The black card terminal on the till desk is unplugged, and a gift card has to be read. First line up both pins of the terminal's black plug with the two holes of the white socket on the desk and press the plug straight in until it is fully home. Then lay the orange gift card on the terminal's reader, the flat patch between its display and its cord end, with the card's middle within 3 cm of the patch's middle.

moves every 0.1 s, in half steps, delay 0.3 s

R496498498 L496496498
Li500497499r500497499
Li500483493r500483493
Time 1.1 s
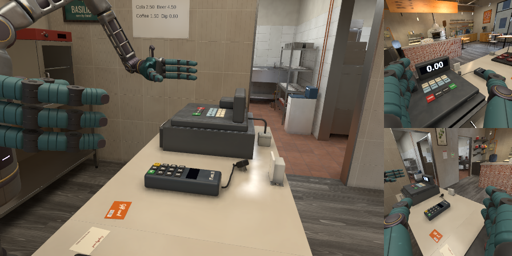C518 R443528371579511560560510420202t500381732i537616735m500616735r463616735e326418327 L481533577576507435434511425202t500620732i537383734m500383734r463383734e363434599

Li500472487r500472487
R498496499 Li500464478r500464478
Li500474482r500474482
Li500481485r500481485
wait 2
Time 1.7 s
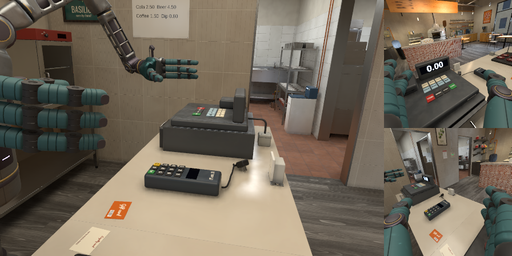C518 R443528371579511560560510420202t500381732i537616735m500616735r463616735e326418327 L481533577576507435435511425202t500620732i537349717m500383734r463349717e363434599

L499496497t500499500m500501500
L503496490502500501500t500494500m500506500
L505494480505500503500t500489500m500512500
L512492466511498505500t500489500m500512500
L519492452516498508500t500491500m500511500
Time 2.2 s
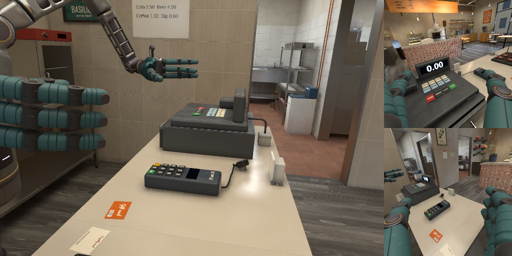C518 R443528371579511560559510420202t500381732i537616735m500616735r463616735e326418327 L481534576576507435434511425202t500617732i537336706m500386735r463336706e363434599

L528492429521498512500t500493500m500511500
L538492414526496515500t500494500m500511500
L547490394532496520500t500494499m500511500
L554490382538496523500t500493499m500511500
L556486376540498524500t500492500m500511500
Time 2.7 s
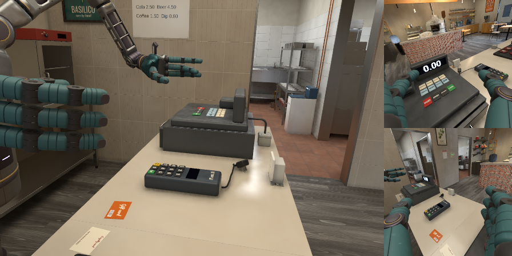C518 R443528371579511560559510420202t500381732i537616735m500616735r463616735e326418327 L488534563576521438435516426169t500603733i537336706m500406735r463336706e364423590

L555490382540498524500t500491500m500511500
L554490395536498522500t500491500m500512500
L551492405532498520500t500491500m500512500e516470441
L546492416529498519500t500491500m500512500
L541492431524498514500t500490500m500512500
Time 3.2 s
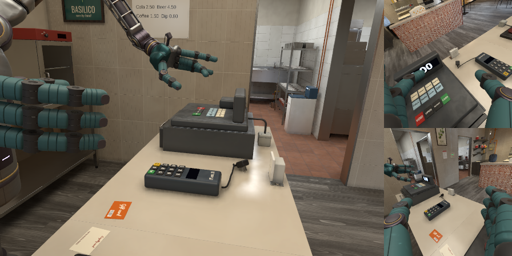C518 R443528371579511560559510420202t500381732i537616735m500616735r463616735e326418327 L500534537571549449433525430143t500592732i537336706m500421735r463336706e365409574

L534492443520500510500t500490500m500512500e533490451
L530494452518500509500t500490500m500512500e534496454
L530496452515500510500t500490500m500512500e535496446
L530496452513500509500t500490500m500512500e540494433
L530496452513500509500t500490500m500505500e541494420
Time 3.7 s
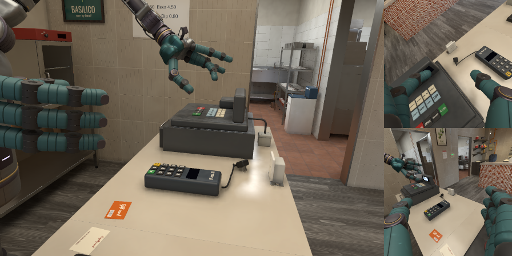C518 R443528371579511560559510420202t500381732i537616735m500616735r463616735e326418327 L511534519563567460429529436110t500579732i537336706m500440735r463336706e370404560

L528496451516500508500t500489500m500504500e540494415
L528498451515500510500t500488500e540498410
L530498452516498508500t500488500e540502408
L535504446519500511500t500488500e551512396
L546512433522500515500t500498499i500500501m500504499r500500501e563526381
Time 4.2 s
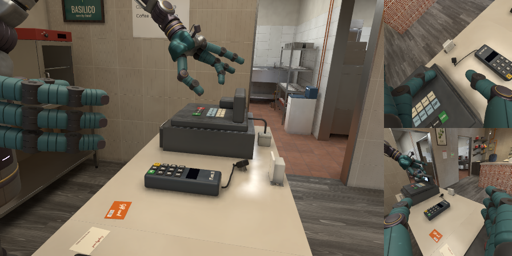C518 R443528371579511560559510420202t500381732i537616735m500616735r463616735e326418327 L519534506556577468426530440081t500562732i537336706m500453735r463336706e380402541

L552520430525500517500t500490498i500506505m500518496r500506505e571540377
L552534434525500517500t500495500i500500501m500500499r500500501e573554378
L548548448524502514500t500491499i500502502m500506499r500502502
L544560461522502513500t500499501i500497497m500491502r500497497
L540572473519502511500
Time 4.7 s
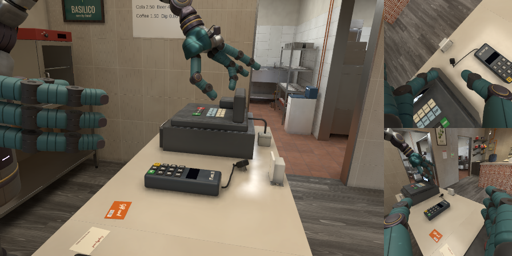C518 R443528371579511560559510420202t500381732i537616735m500616735r463616735e326418327 L529538492546587480422529445059t500551731i537339709m500463733r463339709e391406521

L537584483518502509500
L535590493516502508500t500501500
L529588494512502508500
L530584497512502508500
L530584497512502508500
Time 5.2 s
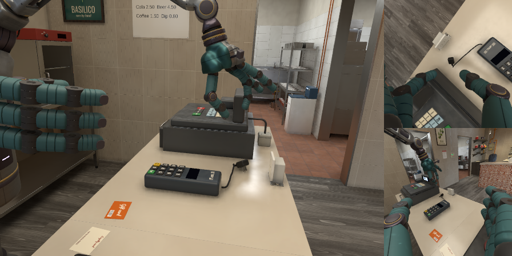C518 R443528370579511560559510420202t500381732i537616735m500616735r463616735e326418327 L540555484533594495417526452065t500548732i537336707m500455734r463336707e407425499

L529582494513502506500
L527576495511502505500
L522562495509502504500
R496496503 L516548499505500503500
L512532499504500502500
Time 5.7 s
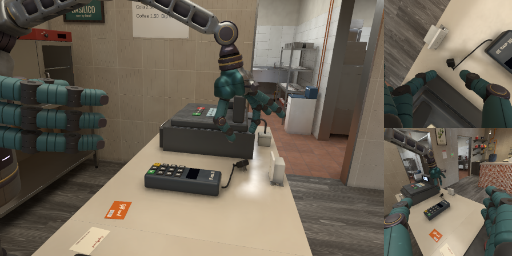C518 R443529370579511560559510420202t500381732i537616735m500616735r463616735e326417327 L549578482522597505413522456065t500548732i537336706m500455734r463336706e423458488

L506522501
L504512502501502498500
L501504503501502498500
L498498504
hold
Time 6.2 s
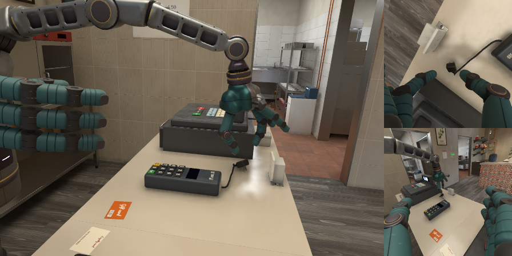C518 R443528370579511560559510420202t500381732i537616735m500616735r463616735e326418327 L552587481519598509412521457065t500548732i537336706m500455734r463336706e427475487

hold
hold
hold
hold
L493494505
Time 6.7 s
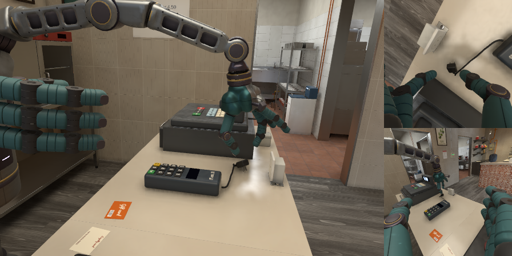C518 R443528370579511560560510420202t500381732i537616735m500616735r463616735e326418327 L552587481520598509412522458065t500548732i537336706m500455734r463336706e427475487

L493492505
hold
hold
hold
hold
Ri500508497r500508497
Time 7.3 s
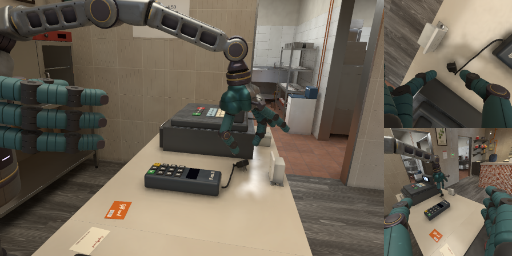C518 R443528370579511560560510420202t500381732i537616735m500616735r463616735e326418327 L552586482520598509412522458065t500548732i537336706m500455734r463336706e426473487

Ri500524489r500524489
Ri500529485r500529485
Ri500529482r500529482
Ri500521485r500521485
Ri500514489r500514489
Ri500508494r500508494
Ri500505497r500505497
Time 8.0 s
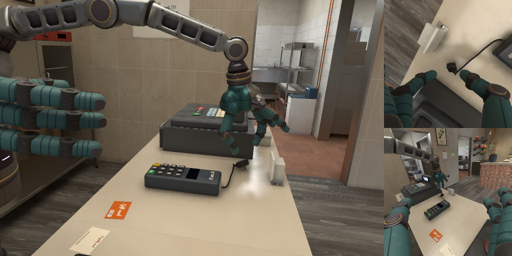C518 R443528370579511560559510420202t500381732i537646720m500616735r463646720e326418327 L552586482520598509412522458065t500548732i537336706m500455734r463336706e426474487

Ri500504498r500504498 L496498503t500497500m500502500
Ri500502498r500502498 L499504502t500495500m500505500
L502512501498500499500t500495500
Ri500503497r500503497 L504526500497498496500t500495500m500505500
Ri500504496r500504496 L507536499495498496500t500495500m500504500
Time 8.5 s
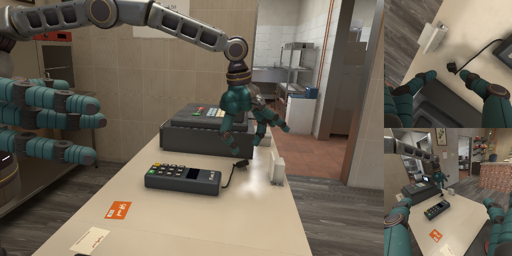C518 R443528370579511560559510420202t500381732i537664707m500616735r463664707e326418327 L552586482520598509412522458065t500548732i537336706m500455734r463336706e426474487

Ri500504496r500504496 L505542498t500493499i500503503m500510498r500503503
Ri500506494r500506494 L503544499497500496500t500498500i500499500m500501500r500499500
Ri500504496r500504496 L499544502t500492498i500502503m500511497r500503503
Ri500504496r500504496 L496538505t500501500i500499499m500497501r500499499
L490528511
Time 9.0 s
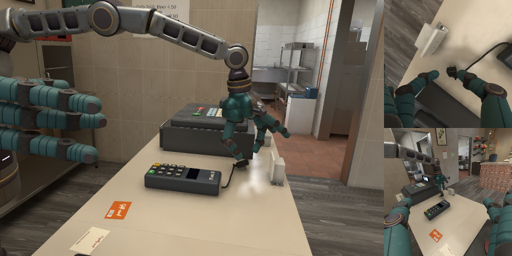C518 R443528370579511560559510420202t500381732i537658712m500616735r463658712e326418327 L554594481521598507413522456048t500540732i537337707m500464734r463337707e428481488

Ri500504496r500504496 L487514514t500503501r500494494
Ri500504496r500504496 L484502519r500494494
Ri500504496r500504496 L482498518r500494494
Ri500504496r500504496 L485498517r500496496
Ri500506495r500506495 L488498512
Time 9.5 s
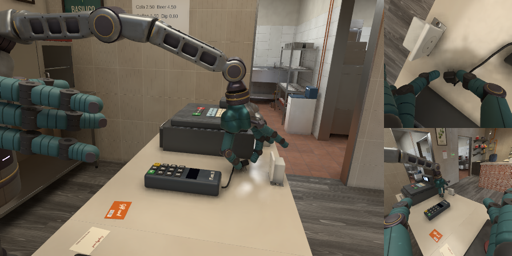C518 R443529370579511560560510420202t500381732i537656714m500616735r463656714e326418327 L553603482522597507413522456047t500539731i537336707m500464734r463340711e428484488

Lr500496496
L495496506r500496496
Ri500506494r500506494 Lr500496496
Ri500506494r500506494 Lr500496496
Lr500496496
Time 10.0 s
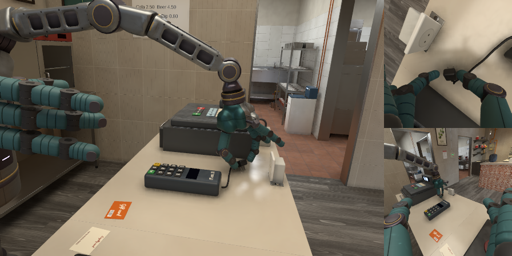C518 R443528370579511560560510420202t500381732i537655715m500616735r463655715e326418327 L551604485522597506413523456048t500539732i537336706m500463734r463342712e427477489

Ri500504496r500504496 Lr500492493
L496494505t500499500i500501501m500502500
Ri500506495r500506495 L493492505t500493498i500506505m500510497r500495496
L492490507t500487497i500510508m500518495r500503502
Lt500485496i500510508m500520494r500509507
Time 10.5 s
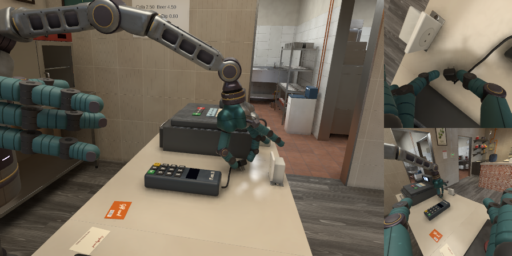C518 R443528371579511560560510420202t500381732i537654715m500616735r463654715e326418327 L551604485522597507413523456048t500540732i537336706m500463734r463344714e427478489

Ri500506494r500506494 Lt500503501i500494495m500493502r500494494
Ri500506494r500506494 Li500491493m500491503r500486488
Lt500504501m500491503
Ri500504497r500509492 Lt500503501m500497501r500494494
Lm500501500r500498498
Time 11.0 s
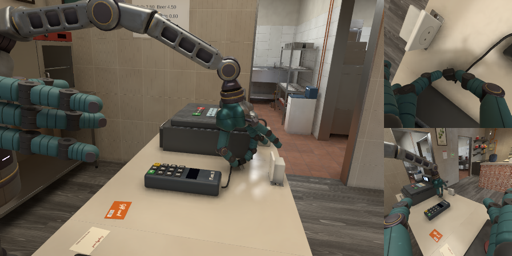C518 R443528370579511560560510420202t500381732i537656714m500616735r463656714e326418327 L550603486522597507413523456036t500535731i537343713m500470733r463349718e427475489

Ri500506494
Ri500506494r500504496 Lr500499499
Ri500506494r500506494 L496498503499498502500
Ri500511490r500504496 L496498505498494504500
Rr500504496 L494498504496492503500t500499500m500506500
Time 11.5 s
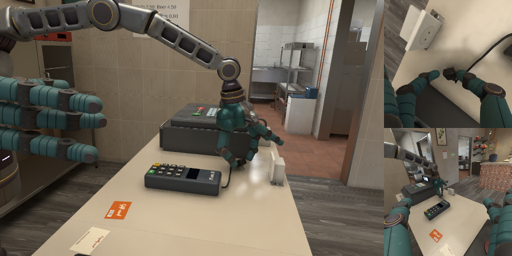C518 R443528370579511560560510420202t500381732i537657713m500616735r463659711e326418327 L550603486522597507413523456047t500539732i537335706m500464735r463336706e427475489

Ri500506494 L496498503497494501500m500511500
Ri500505496r500504496 Lt500496499i500501500m500504498r500501501
Rr500504496 L496496503t500486496i500504503m500516494r500506505
Rr500504497 Lt500475492i500508507m500531487r500510508
Ri500502498r500505495 Lt500467487i500510508m500544479r500510508
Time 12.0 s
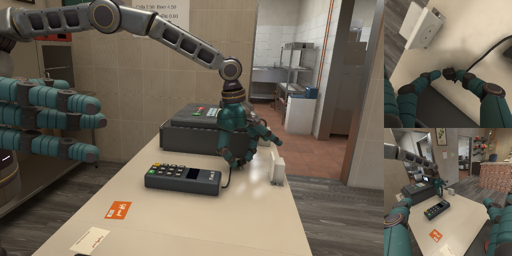C518 R443528371579511560560510420202t500381732i537660710m500616735r463655714e326418327 L550603486520598506415521452038t500538732i537336707m500471735r463336707e427478490

Rr500507494 L496492503i500510508r500510508
Ri500501499r500506494 L496486503t500469488i500510508r500510507
Ri500503497r500504496 L496476500i500511507r500511507
Ri500503497r500507494 L495466497i500511507r500511507
Rr500507494 L495462496i500510506r500511506
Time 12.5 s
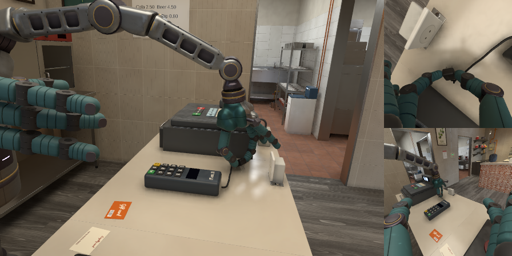C518 R443528370579511560559510420202t500381732i537662708m500616735r463654715e326418327 L549603486520598506415520452031t500533731i537347716m500473733r463347716e427478490

Rr500505495 L495464496i500511506r500511506
Ri500504496r500506494 L497474496i500511506r500511506
Rr500506494 Li500508504r500509505
Rr500512489 Li500507503r500508504
Rr500512489
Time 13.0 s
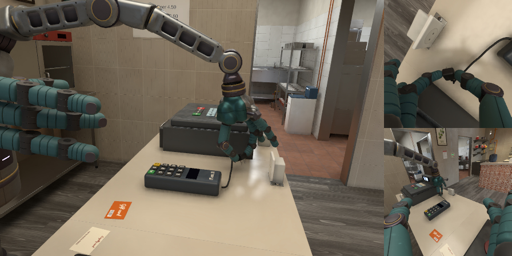C518 R443528371579510560560510420202t500381732i537661709m500616735r463655715e326418327 L549596484520598506415521452031t500533731i537366728m500473733r463366727e426472489

L496496503i500504502
Rt500502500i500503497m500499500r500505495 L495494502
Rt500507500m500493500 L495490497499498497500
Rt500512500m500488500 L494488495498496495500
Rt500511500m500489500r500505495 L494480486496492489500
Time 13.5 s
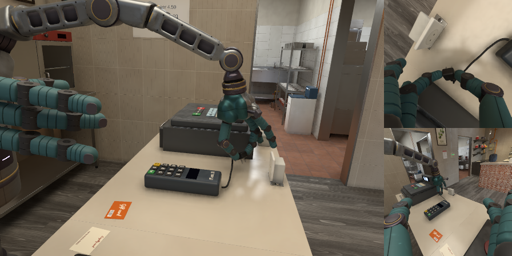C518 R443529371579511560560510420202t500381732i537661710m500616735r463661710e326418327 L549595484520598506415520452031t500533731i537374732m500473733r463375732e426472489

Rt500508499m500490499 L490474480495488484500
Rt500506499m500489499 L490468471492484476500
Rt500506500m500489500 L487472471488482470500
Rt500507500m500488500 L490476471483478463500
Rt500508500m500487500 L494480472479472456500
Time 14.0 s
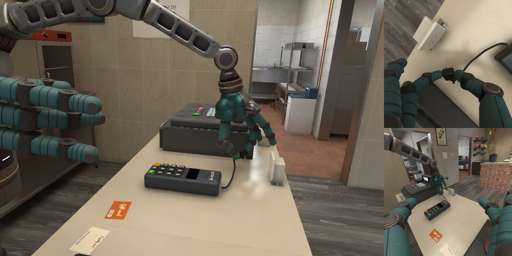C518 R443528371579510560560510420178t500395732i537660711m500601735r463658712e326418327 L549592482526596505419525447031t500532731i537376733m500473733r463376732e424462486

Rt500508500m500488500 L498488477476470453500
Rt500508500m500488500 L502500483473470451500
Rt500508500m500488500 L507518490470474452500
Rt500509500m500488500 L513532497469476454500
Rt500510500m500488500 L515536501471480459500
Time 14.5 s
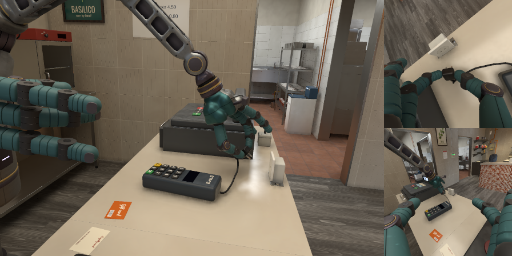C518 R443528370579510561560510420148t500405732i537660711m500582734r463658712e326418327 L549587474557582500443539428031t500532731i537376733m500473733r463376732e414443479

Rt500510499m500488500 L512534499473484464500
Rt500510500m500488500 L510528498478490472500
Rt500511500m500488500 L505526498482494478500
Rt500511500m500488497 L504522500487496485500
Rt500510500m500488490 L503516504491498491500
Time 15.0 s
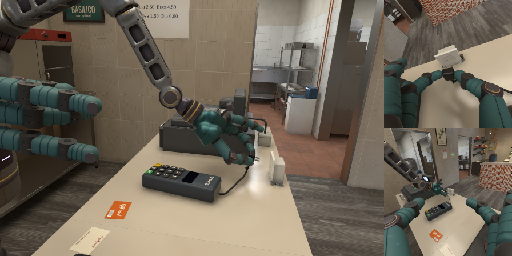C518 R443528371579511560559510420114t500419732i537660711m500561734r463658712e326418327 L553594472584554498476534409031t500532731i537376733m500473733r463376732e420455482

Rt500511500m500491488 L502506501494500495500
Rt500512500m500495490
Rt500512500m500497492
Rt500512500
Rt500512492m500499497
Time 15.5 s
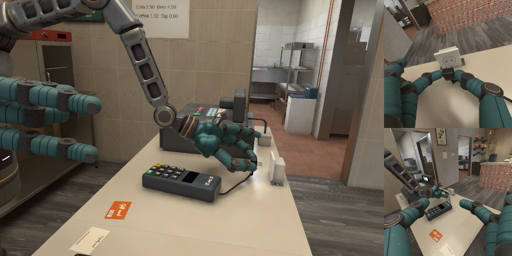C518 R443528370579511560559510420082t500433732i537660711m500543725r463658712e326418327 L555599472589545497482529406031t500532731i537376733m500473733r463376732e423462485

Rt500512485
Rt500509490m500498499
R496494505t500506504i500502498m500489496r500504497
Rt500500498i500505496m500501500r500507494 L500496500
R497494505t500503495m500499500r500506495
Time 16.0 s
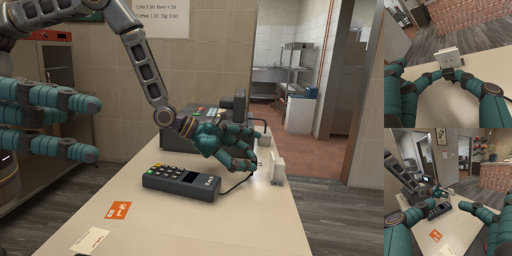C518 R443528370579511560560510420057t500454722i537660711m500539717r463658712e326418327 L555599472589545496482529406031t500532731i537376733m500473733r463376732e423462486

Rt500507495i500500499m500493498r500499501
Rt500499495i500502498m500503501r500501499
hold
R496496503t500496496
Rt500498498r500502498 L501496503
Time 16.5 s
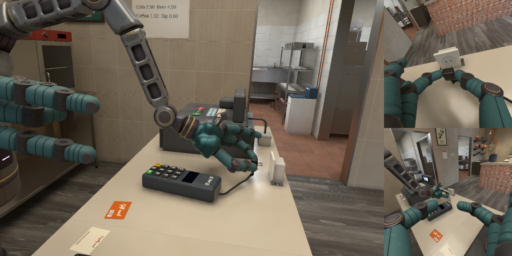C518 R443528371579511560559510420045t500460718i537662708m500534715r463663708e326417327 L555599472589545496482529406031t500532731i537376733m500473733r463376732e423462485

L508498502
Rm500501500r500503497 L515498501
L520500501
L518498500
L513498502498498499500
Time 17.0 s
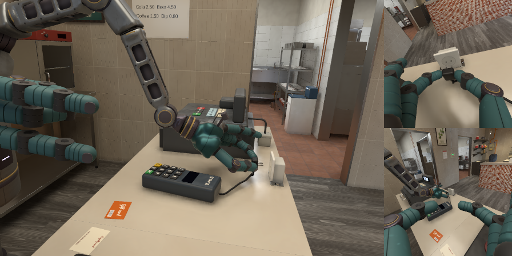C518 R442528371579511560559510420053t500458714i537664706m500539717r463662709e326417327 L556599471589545496482529406031t500532731i537376733m500473733r463376732e423463486

L507496504
L503496504499500497500
hold
hold
hold
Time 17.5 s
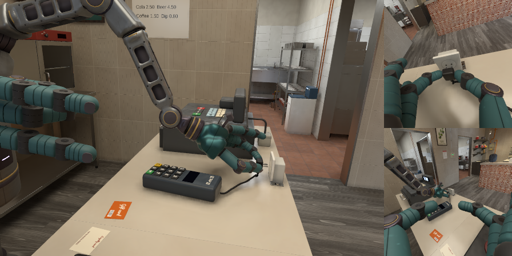C518 R442528371579511560559510420054t500458714i537664706m500540717r463662709e326417327 L560599471589545497482528406031t500532731i537376733m500473733r463376732e424465485

L501498503
L504498502501498498500
L506498501
L509496500
L511496501
L511496501
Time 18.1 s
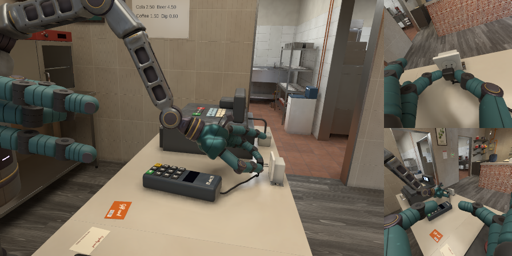C518 R442528371579511560559510420054t500458714i537664706m500540717r463662709e326417327 L560599471590544497482529406031t500532731i537376733m500473733r463376732e424466485

L511498501
L511496501
L512496499
L513496500
L516496499
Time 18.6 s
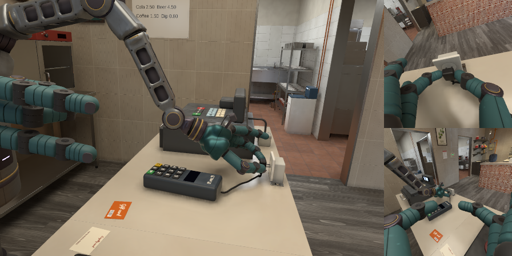C518 R442528371579511560559510420054t500458714i537664706m500540717r463662709e326417327 L563599470590544497483529406031t500532731i537376733m500473733r463376732e425468485

L518496500
L518496500
L519496498
L521496497
L524496496
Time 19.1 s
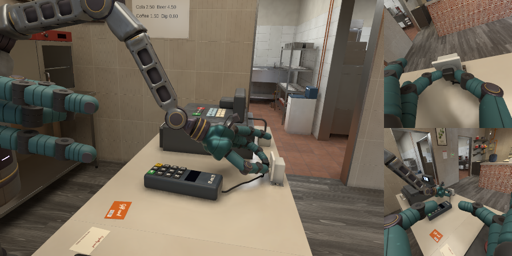C518 R442528371579511560559510420054t500458714i537664706m500540717r463662709e326417327 L565599470590544497483529406031t500532731i537376733m500473733r463376732e425469484

L528496498
L530496497
L530494497
hold
L530494497
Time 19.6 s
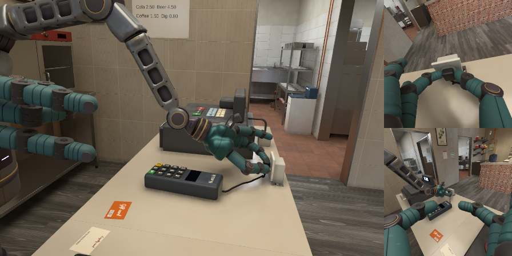C518 R442528371579510560560510420054t500458714i537664706m500540717r463662709e326418327 L566600470589545497483529406031t500532731i537376733m500472733r463376732e425470484

hold
hold
L501498503501498498500
hold
L502498501
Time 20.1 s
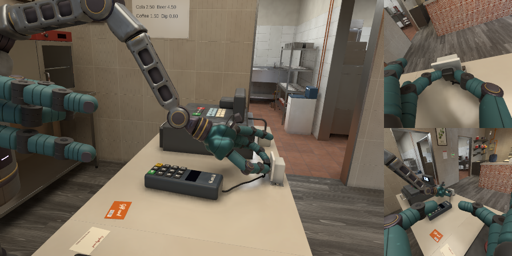C518 R442528371579510560560510420054t500458714i537664706m500540717r463662709e326418327 L566600470589545496481529406031t500531730i537376733m500472733r463376732e425470486

hold
R496496503 L504496500
R498496504 L502496501
L502496501499498497500t500483494m500525491
L501496498t500498500m500503500
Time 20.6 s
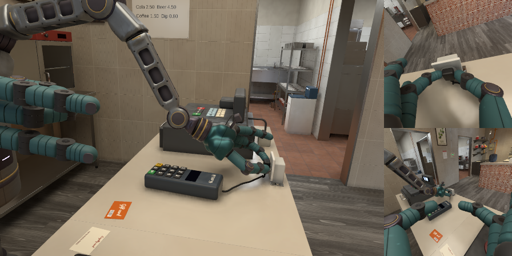C518 R443528371579511560559510420054t500458714i537664706m500540717r463662709e326417327 L566600470589545497482529406031t500532731i537376733m500473733r463376732e425469485

L497494496504498497500t500501500m500499500
L492490494511500496500t500502500
L484488492513500495500t500502499m500500499
L470486488t500502500m500500499
R495496502 L462490486498498499500t500501500
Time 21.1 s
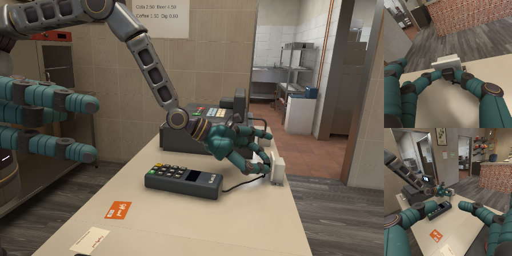C518 R443528371579511560560510420054t500458714i537664706m500540717r463662709e326417327 L566599469590544498483531406036t500533731i537376733m500469734r463376732e424469483

L461500485486498502500m500505498
L467512486475500506500
R500496504 L481520489468502507500t500501501i500487493m500501500r500487494
L489520495472504506500t500502500i500478488m500497501r500478488
L497510496483504503500t500502501i500474484r500474484
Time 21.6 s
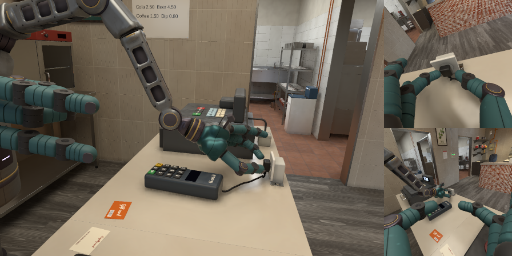C518 R442528371579510560560510420054t500458714i537664706m500540717r463662709e326417327 L559598467590543498484530406038t500535731i537376733m500468733r463376732e424465483

Li500479486m500497501r500479486
R496496500 L496494498t500502501i500483487r500483488
Lt500501500i500489491r500489491
Li500493494
L504498502r500497497
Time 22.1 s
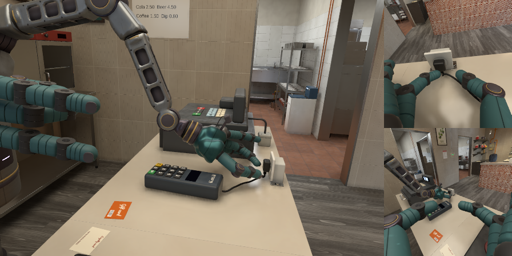C518 R443528371579511560559510420054t500458714i537664706m500540717r463662709e326417327 L557602464589545491482515403043t500537732i537345715m500466734r463345714e426466491

L511496501r500498498
R498498504 L514496498
L512494499e501512489
L513494495
R499496502 L520494496m500498501
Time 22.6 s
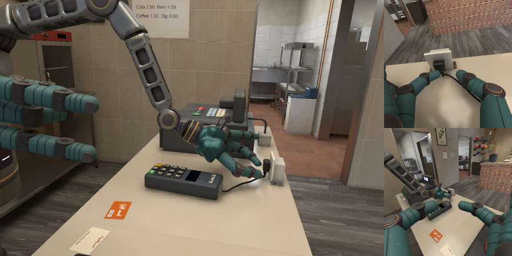C518 R442528371579511560560510420054t500458714i537664706m500540717r463662709e326417327 L558602464589545490482515403044t500538732i537336707m500465734r463337707e426467492

L525492494m500498502
L528492494m500497503
L529492490m500496504
R501498503 L534490490
Lm500494505
